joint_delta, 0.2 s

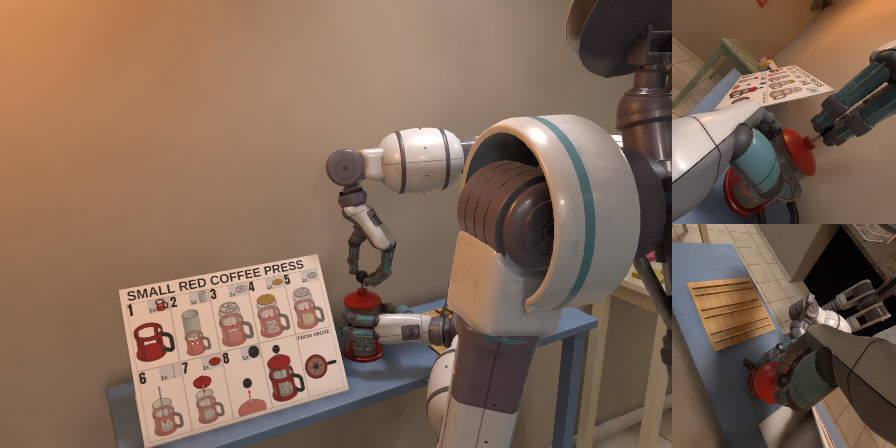R joints 108 -3 -92 77 97 -101 -144, 634 237 208, 25 24 -94, -67 -66 -35, 23, tips 21 37 153, 34 79 154, 9 81 154. L joints 20 8 -28 111 -76 -90 160, 623 236 107, 93 34 -13, 35 -94 1, 81, tips 22 -9 153, 30 -107 155, 6 -112 155. Torso joints 495. Base. Camera -525 583 699, 93 -23 -29, -25 -97 -3

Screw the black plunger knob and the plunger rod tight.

R487504514479540549773482t502518495i499493498m499491497 L500500500501500500500485t501481499i500514500m500505500 B500500500
